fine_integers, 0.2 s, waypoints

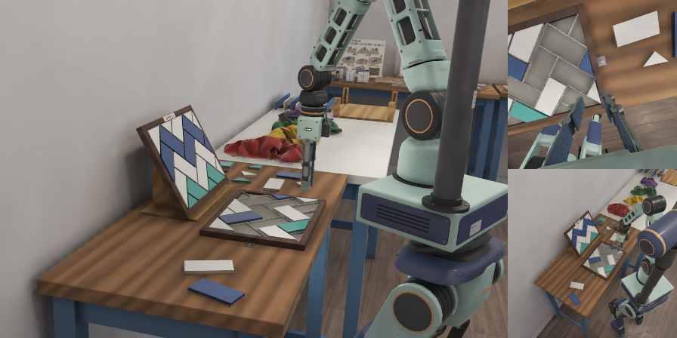R 392 -40 76, 0 0 -100, 48 -88 0, 40. Base. Camera -536 1175 554, 65 -70 -29, -72 -69 4
39177,-4033,7559,-30422,-7739,-19,3960,0,0,0

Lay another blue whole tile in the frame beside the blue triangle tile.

39279,-4071,7632,-30401,-7640,-103,3962,979,-1681,0
